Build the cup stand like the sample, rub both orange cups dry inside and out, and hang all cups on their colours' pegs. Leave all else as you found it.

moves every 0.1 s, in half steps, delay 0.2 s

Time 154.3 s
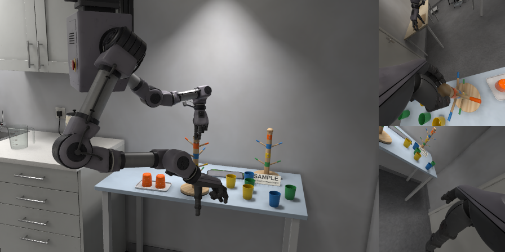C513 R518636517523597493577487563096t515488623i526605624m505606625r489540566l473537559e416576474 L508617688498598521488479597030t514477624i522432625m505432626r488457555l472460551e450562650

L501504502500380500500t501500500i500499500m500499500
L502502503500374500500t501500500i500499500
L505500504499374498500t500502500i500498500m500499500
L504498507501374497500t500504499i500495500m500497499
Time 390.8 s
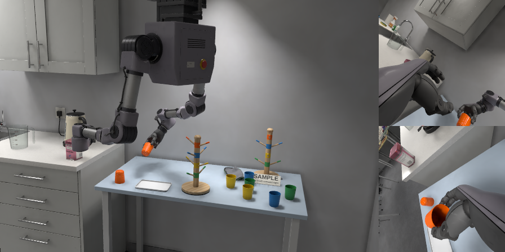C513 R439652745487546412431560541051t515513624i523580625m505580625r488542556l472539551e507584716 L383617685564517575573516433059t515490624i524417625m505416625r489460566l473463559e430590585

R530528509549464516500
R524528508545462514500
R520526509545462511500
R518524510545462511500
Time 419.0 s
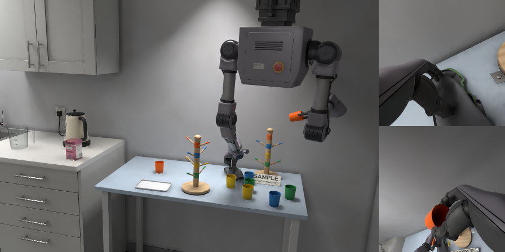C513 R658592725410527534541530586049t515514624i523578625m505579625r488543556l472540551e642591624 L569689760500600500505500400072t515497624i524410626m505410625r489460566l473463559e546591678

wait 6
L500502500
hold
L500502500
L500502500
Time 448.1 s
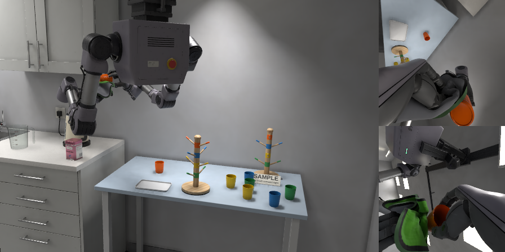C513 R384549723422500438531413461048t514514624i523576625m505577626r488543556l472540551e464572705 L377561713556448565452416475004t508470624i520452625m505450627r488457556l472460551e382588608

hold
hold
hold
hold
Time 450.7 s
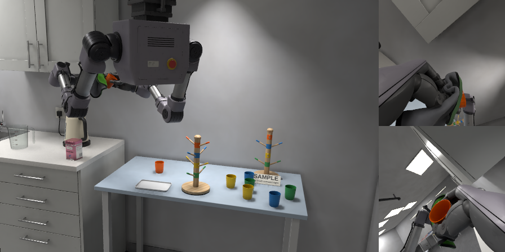C513 R384548724435492425429470564039t516520624i523573625m505575626r488543556l472540551e475587679 L368547726599512506507497400004t514471625i521451625m505453626r488457556l472460551e365573636

R500500500451492458500 L509468496549508542500
R500500500454492458500 L512470492548506540500
R500500500453494457500 L514472489546506542500
R500502500453492457500 L516476487547508543500
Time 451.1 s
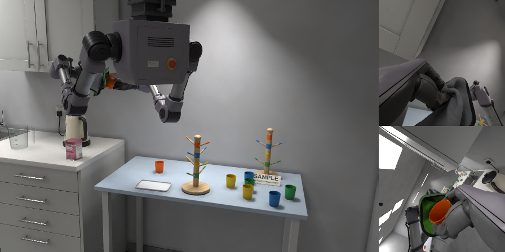C513 R384548724435487425424515563039t516520624i523572625m505574626r488543556l472540551e471586678 L369542725591539510497532405004t515471625i521451625m505454626r488457556l472460551e364571638

R499502498453492457500 L516478485546508542500
R500500500453492457500 L520480482548508540500
R499500498453494457500 L520482480548508540500
R500502500454494458500 L520486480546508542500
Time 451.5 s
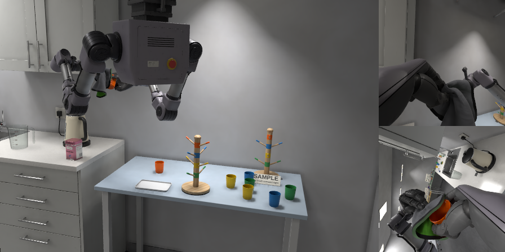C513 R384549723434482427432557547039t516520624i523572625m505574626r488543556l472540551e466583682 L372538723577560523479558421003t516471625i521451625m505454625r488457556l472460551e365572639

R500500500457492463500 L517488479544506538500
R500500500465494468500 L514488481538506530500
R500500500474496474500t501523495m500486496 L508486483530504521500
R499500498482496483500t500520496i499489498m500488497 L499482484523504509500
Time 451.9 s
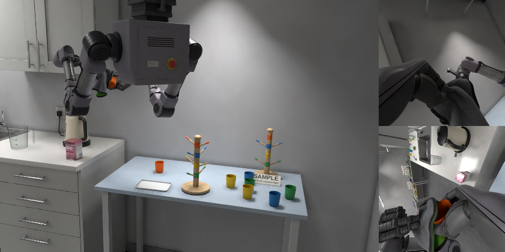C513 R384549724431478431453587519039t516520624i523573625m505574626r488543556l472540551e463580688 L376535719558569543455572447003t517471625i521450625m505454625r488457556l472460551e367574637

R500500500490498492500t500519496i499490498 L489480483516502499500
L479482478512500492500
L469484470513500487500
L458490461515500483500
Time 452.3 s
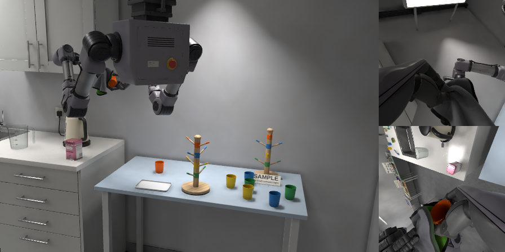C513 R384549724430477432461591510039t516519624i523572625m505574626r488543556l472540551e462579690 L374531716556565551452576456003t517470625i521450625m505454625r488457556l472460551e362574631

L451494458515500483500
L452498460515502483500
L461498466513502484500
L469498475510500489500
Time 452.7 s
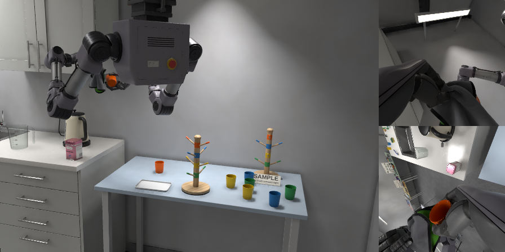C513 R384549723430477432460591510039t516519624i523572625m505574626r488543556l472540551e462579690 L366528708563553557461585464003t517470625i521449626m505454625r488457556l472460551e349571613

L479498483506500494500
L490498492504500495500
hold
hold
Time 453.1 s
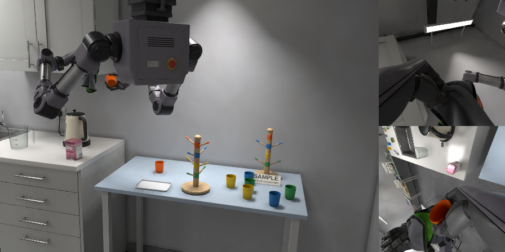C513 R384549724430477432460591510039t516519624i523572625m505574626r488543556l472540551e462579690 L360528703566545560466589470003t517470625i521449626m505454625r488457556l472460551e344568604

hold
hold
L502502499
L501502497
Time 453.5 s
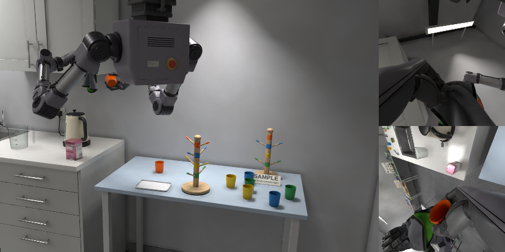C513 R384549723430477432460591510039t516519624i523572625m505574626r488543556l472540551e462579690 L360528703567544560467590470003t517470625i521449626m505454625r488457556l472460551e344569604

hold
hold
hold
hold
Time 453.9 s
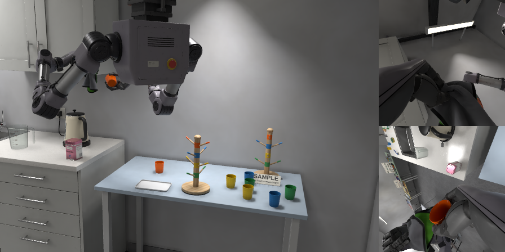C513 R384549723430477432460591510039t516519624i523572625m505574626r488543556l472540551e462579690 L360528703567544560467590470003t517470625i521449626m505454625r488457556l472460551e344568604

hold
hold
hold
hold
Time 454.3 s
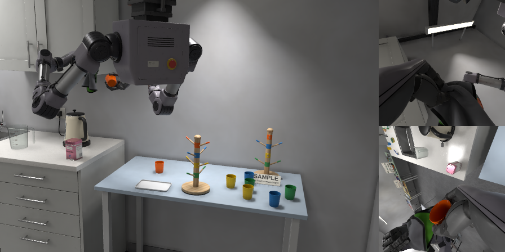C513 R384549723430477432460591510039t516519624i523572625m505574626r488543556l472540551e462579690 L360528703567544560467590470003t517470625i521449626m505454625r488457556l472460551e344569604

hold
hold
hold
hold
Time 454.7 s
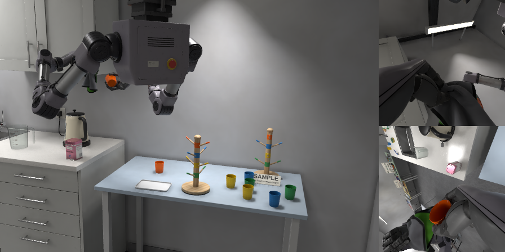C513 R384549723430477432460591510039t516519624i523572625m505574626r488543556l472540551e462579690 L360528703567544560467590470003t517470625i521449626m505454625r488457556l472460551e344569604

hold
hold
hold
hold
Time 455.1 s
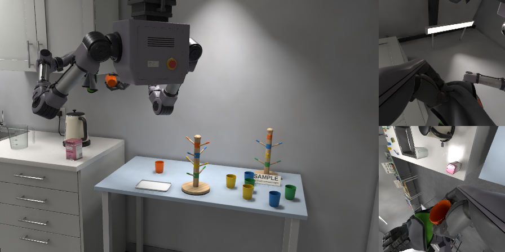C513 R384549723430477432460591510039t516519624i523572625m505574626r488543556l472540551e462579690 L360528703567544560467590470003t517470625i521449626m505454625r488457556l472460551e344569604

hold
hold
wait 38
L500482500
L500466500
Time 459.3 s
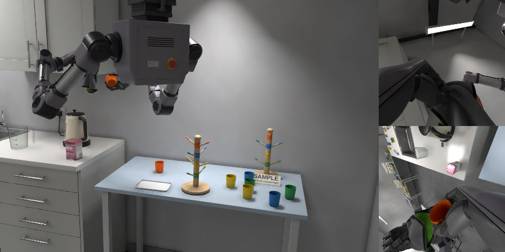C513 R384549723430477432460591510039t516519624i523572625m505574626r488543556l472540551e462579690 L360528703567544560467590470003t517470625i521449626m505454625r488457556l472460551e344569604

L500460500
L500468500
L500472500
L499478498
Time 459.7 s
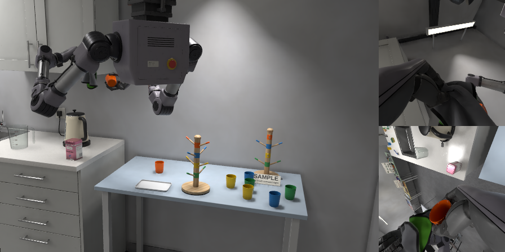C513 R384549723430477432460591510039t516519624i523572625m505574626r488543556l472540551e462579690 L360520703567544560467590470003t517470625i521449626m505454625r488457556l472460551e342566606

L501488497
L502496499
hold
hold
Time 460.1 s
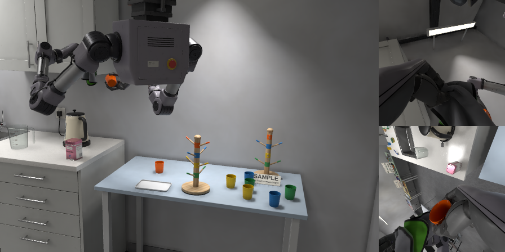C513 R384549723430477432460591510039t516519624i523572625m505574626r488543556l472540551e462579690 L360518703567544560467590470003t517470625i521449626m505454625r488457556l472460551e341565606

hold
B501503497
B504513488
B508527475
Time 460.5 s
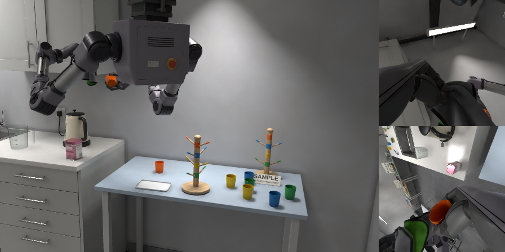C513 R384549724430477432460591510039t516519624i523572625m505574626r488543556l472540551e462579690 L360518703567544560467590470003t517470625i521449626m505454625r488457556l472460551e341565606

B513541462
B517551452
B519556447
L498498501 B519555448
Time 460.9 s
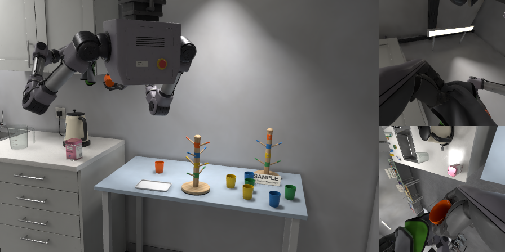C513 R379549726424477439462591514039t516519624i523572625m505574626r488543556l472540551e454579685 L354518708572544553465590474003t517470625i521449626m505454625r488457556l472460551e325565613

B516549454
B513540462
B508526475
B504512489
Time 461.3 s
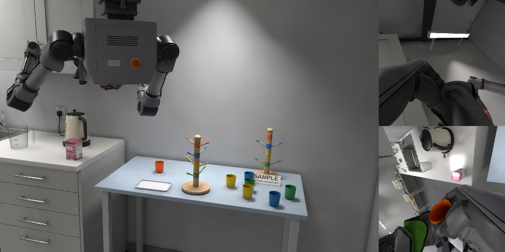C513 R372549730416477450464591519039t516519624i523572625m505574626r488543556l472540551e441579679 L345518715579544543461590479003t518470625i521449626m505454625r488457556l472460551e303565626

hold
hold
hold
hold
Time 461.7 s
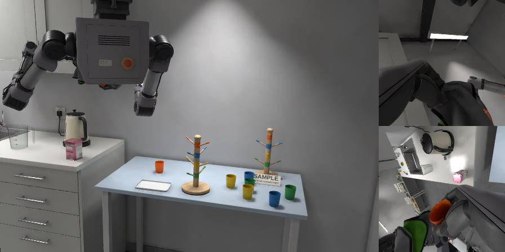C513 R372549730415477452464591520039t516519624i523572625m505574626r488543556l472540551e439579679 L344518716580544541461590480003t518470625i521449626m505454625r488457556l472460551e300565628

hold
hold
hold
R500508500e500508500 L500508500e500508500
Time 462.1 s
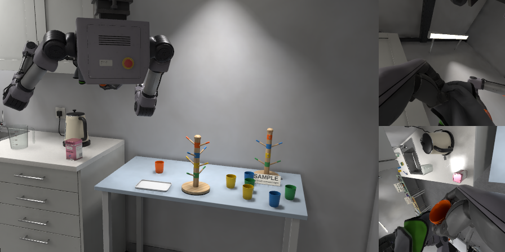C513 R372549730415477452464591520039t516519624i523572625m505574626r488543556l472540551e439579679 L344518716580544541461590480003t518470625i521449626m505454625r488457556l472460551e301565628

R500522500e500522500 L500522500e500522500
R500536500e500536500 L500536500e500536500
R500546500e501544497 L500546500e502544499
R500554500e502548496 L500554500e502548496
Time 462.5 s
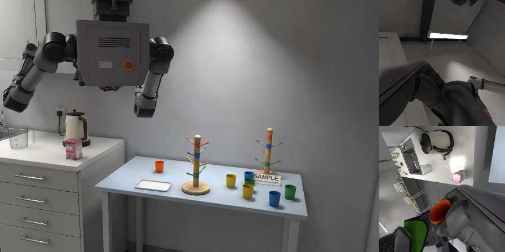C513 R372553730415477452464591520039t516519624i523572625m505574626r488543556l472540551e439583678 L344522716580544541461590480003t518470625i521449626m505454625r488457556l472460551e301569628

R500554500e502546496 L500554500e502548496
R500544500e502542499 L500544500e502544499
R500542500e500542500 L500542500e500542500
R500542500e500542500 L500540500e500542500
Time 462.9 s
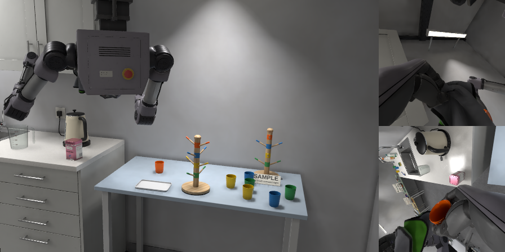C513 R372564731415477452464591520039t516519624i523572625m505574626r488543556l472540551e440592678 L344533716580544541461590480003t518470625i521449626m505454625r488457556l472460551e301579627

R500540500e500542500 L500540500e500542500
R500538500e498542501 L500538500e498542501
R500540500e498544501 L500542500e500544500
R500544500e500544500 L500544500e500544500
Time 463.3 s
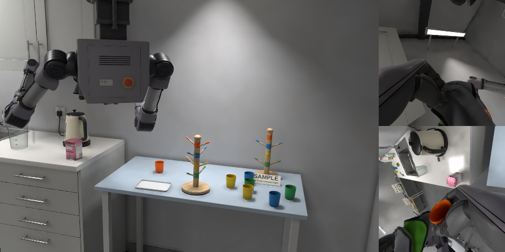C513 R372572730415477452464591520039t516519624i523572625m505574626r488543556l472540551e440601678 L344542716580544541461590480003t518470625i521449626m505454625r488457556l472460551e301587627

R500542500e500542500 L500542500e500542500
R500532500e498540504 L500532500e498538504
R500518500e497528507 L500518500e497526507
hold
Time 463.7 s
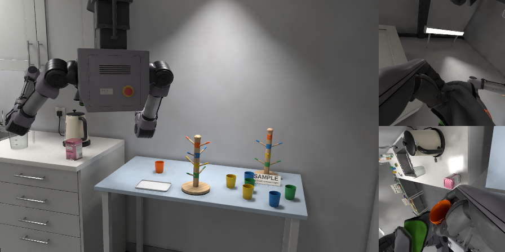C513 R372581730415477452464591520039t516519624i523572625m505574626r488543556l472540551e439610678 L344550716580544541461590480003t518470625i521449626m505454625r488457556l472460551e301596627

hold
hold
hold
hold
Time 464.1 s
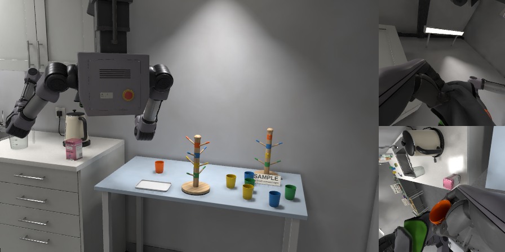C513 R372581730415477452464591520039t516519624i523572625m505574626r488543556l472540551e439612679 L344550716580544541461590480003t518470625i521449626m505454625r488457556l472460551e300597628

hold
R516528502509498506500
R532556505517496515500
R551584505525496520500t501521496
R559594507532498524500
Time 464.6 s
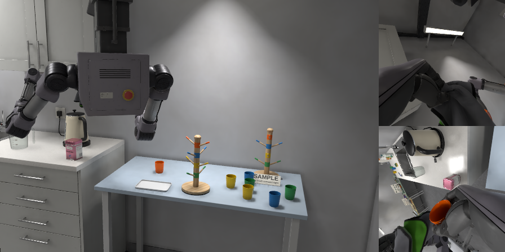C513 R373585731417477450461589523039t516519624i523572625m505574626r488543556l472540551e445614677 L344550716580544541461590480003t518470625i521449626m505454625r488457556l472460551e300597628

R565608508538502525500t501523495i499488498m500487496
R566610510542506525500t501526493i499487497m500485495
R561612510546512520500t501527493
R560618511550518515500i499487497
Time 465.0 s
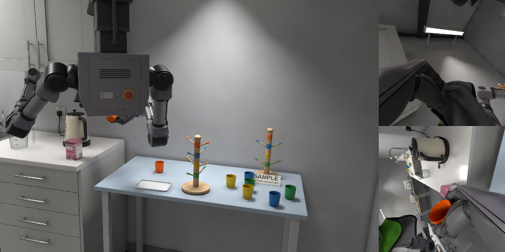C513 R386605732421475444447574542039t516519624i523572625m505574626r488543556l472540551e464619670 L344551716580544541461590480003t518470625i521449626m505454625r488457556l472460551e300597628

R550616511553520508500
R544620509554522503500
R535620506553524494500
R527622501552524488500
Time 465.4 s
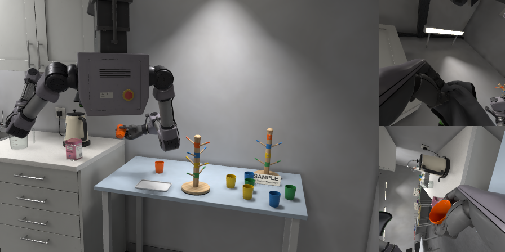C513 R397629735417488446447547571039t516519624i523572625m505574626r488543556l472540551e476620663 L344551716580544541461590480003t518470625i521449626m505454625r488457556l472460551e300597628

R520624494550522482500
R513620491546520479500
R510610489540516477500
R507592488532512477500
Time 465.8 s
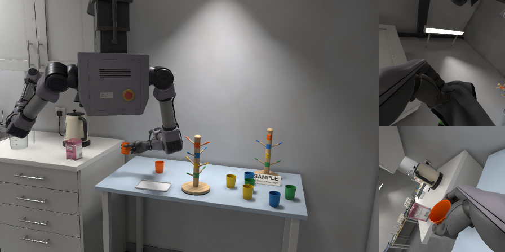C513 R403655735409512460463521591039t516519624i523572625m505574626r488543556l472540551e476622656 L344551716580544541461590480003t518470625i521449626m505454625r488457556l472460551e300597628

R503564491524508482500
R503540493514506489500
R502520496507504493500
R499508498
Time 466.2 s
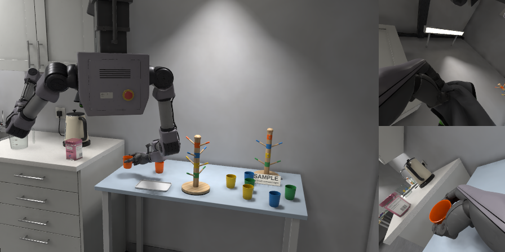C513 R404673733409532472473506596039t516519624i523572625m505574626r488543556l472540551e473622652 L344551716580544541461590480003t518470625i521449626m505454625r488457556l472460551e300597628

R500502500
hold
hold
hold
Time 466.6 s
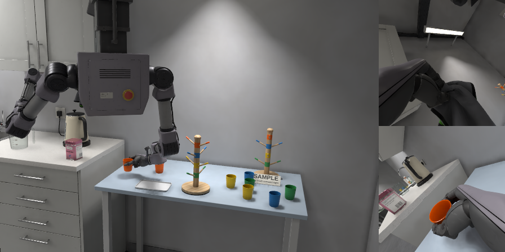C513 R404675733410535474474504597039t516519624i523572625m505574626r488543556l472540551e473623652 L344551716580544541461590480003t518470625i521449626m505454625r488457556l472460551e300597628

hold
R500516500
R502532499501500502500
R501540497
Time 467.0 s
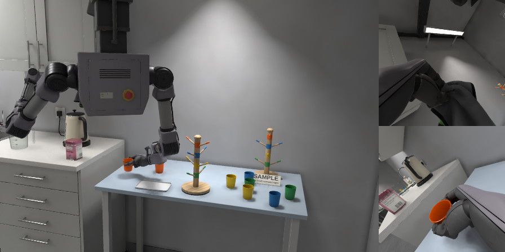C513 R404676733410535474474504596039t516519624i523572625m505574626r488543556l472540551e473622653 L344551716580544541461590480003t518470625i521449626m505454625r488457556l472460551e300597628

R502540499
R500530500
R500518500
R500506500
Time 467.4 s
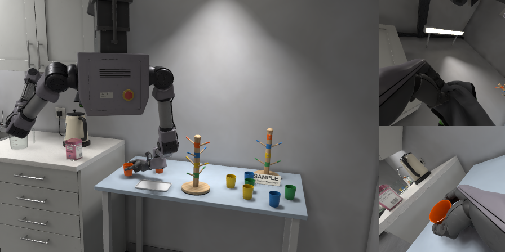C513 R404684733409534474474504597039t516519624i523572625m505574626r488543556l472540551e471622658 L344551716580544541461590480003t518470625i521449626m505454625r488457556l472460551e300597628

hold
hold
R500502500
R500504500
R500506500
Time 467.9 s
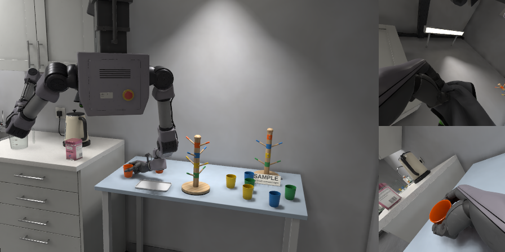C513 R404685733410534474474504597039t516519624i523572625m505574626r488543556l472540551e471622658 L344551716580544541461590480003t518470625i521449626m505454625r488457556l472460551e300597628

R500506500
R500500500
hold
hold
